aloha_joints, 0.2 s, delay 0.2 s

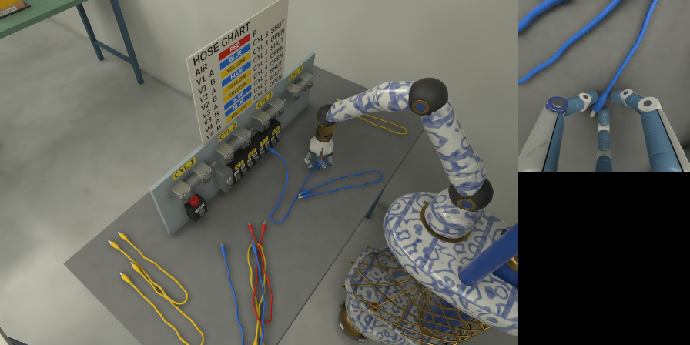R joints -7 35 -5 100 4 45 1, 535 30 15, 0 0 -100, 100 -1 0, 24, tips 0 -19 147, 17 10 147, -17 10 146. Torso joints 506. Base. Camera 189 832 1042, 38 -48 -79, -78 -62 0
[-0.120, 0.615, -0.080, 1.748, 0.072, 0.783, 0.016, 0.17, 0.000, -0.019, 0.147, 0.017, 0.010, 0.147, -0.017, 0.010, 0.146, 0.506, 0.000, 0.000, 0.000]

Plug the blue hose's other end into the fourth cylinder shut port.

[-0.121, 0.625, -0.079, 1.749, 0.072, 0.772, 0.016, 0.13, 0.000, -0.017, 0.147, 0.012, 0.007, 0.146, -0.016, 0.009, 0.147, 0.505, 0.000, 0.000, 0.000]
